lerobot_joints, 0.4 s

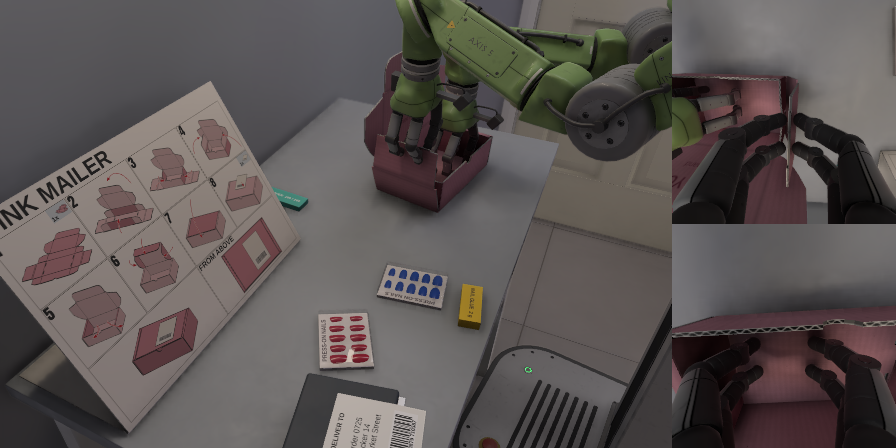R joints -23 -21 44 70 37 -113 -26, 398 -59 18, 1 1 -100, 7 100 1, 52, tips 19 -33 146, 18 35 147, -18 33 147, -18 -34 147. L joints -11 -33 62 78 55 -130 -32, 407 97 125, 5 -14 -99, 5 99 -14, 6, tips 19 17 146, 18 -5 145, -18 -5 145, -18 17 145. Torso joints 780. Base. Camera 33 893 612, 45 -66 -60, -83 -56 0
{"right_j1.pos": -23.4, "right_j2.pos": -20.9, "right_j3.pos": 44.0, "right_j4.pos": 69.9, "right_j5.pos": 37.2, "right_j6.pos": -113.1, "right_j7.pos": -25.6, "right_grip.pos": 41, "right_thumb_x.pos": 19.0, "right_thumb_y.pos": -33.2, "right_thumb_z.pos": 146.0, "right_index_x.pos": 18.4, "right_index_y.pos": 34.6, "right_index_z.pos": 146.8, "right_middle_x.pos": -18.4, "right_middle_y.pos": 33.1, "right_middle_z.pos": 146.5, "right_ring_x.pos": -18.4, "right_ring_y.pos": -33.5, "right_ring_z.pos": 146.7, "left_j1.pos": -11.4, "left_j2.pos": -33.1, "left_j3.pos": 62.2, "left_j4.pos": 78.4, "left_j5.pos": 54.6, "left_j6.pos": -129.6, "left_j7.pos": -32.3, "left_grip.pos": 5, "left_thumb_x.pos": 18.6, "left_thumb_y.pos": 17.3, "left_thumb_z.pos": 146.5, "left_index_x.pos": 18.4, "left_index_y.pos": -4.7, "left_index_z.pos": 145.4, "left_middle_x.pos": -18.4, "left_middle_y.pos": -5.0, "left_middle_z.pos": 144.5, "left_ring_x.pos": -18.4, "left_ring_y.pos": 17.5, "left_ring_z.pos": 144.8, "t1.pos": 779.7, "forward.pos": 0.0, "left.pos": 0.0, "turn_left.pos": 0.0}

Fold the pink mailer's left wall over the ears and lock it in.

{"right_j1.pos": -23.6, "right_j2.pos": -20.3, "right_j3.pos": 42.6, "right_j4.pos": 69.0, "right_j5.pos": 36.3, "right_j6.pos": -111.4, "right_j7.pos": -26.3, "right_grip.pos": 46, "right_thumb_x.pos": 18.0, "right_thumb_y.pos": -33.3, "right_thumb_z.pos": 146.2, "right_index_x.pos": 18.4, "right_index_y.pos": 39.6, "right_index_z.pos": 148.8, "right_middle_x.pos": -18.4, "right_middle_y.pos": 33.4, "right_middle_z.pos": 146.5, "right_ring_x.pos": -18.4, "right_ring_y.pos": -28.7, "right_ring_z.pos": 147.3, "left_j1.pos": -1.4, "left_j2.pos": -33.4, "left_j3.pos": 60.6, "left_j4.pos": 78.2, "left_j5.pos": 62.7, "left_j6.pos": -128.0, "left_j7.pos": -41.1, "left_grip.pos": 4, "left_thumb_x.pos": 18.6, "left_thumb_y.pos": 16.1, "left_thumb_z.pos": 146.1, "left_index_x.pos": 18.4, "left_index_y.pos": -4.5, "left_index_z.pos": 145.4, "left_middle_x.pos": -18.4, "left_middle_y.pos": -4.6, "left_middle_z.pos": 144.5, "left_ring_x.pos": -18.4, "left_ring_y.pos": 15.4, "left_ring_z.pos": 144.8, "t1.pos": 778.7, "forward.pos": 0.0, "left.pos": 0.0, "turn_left.pos": 0.0}
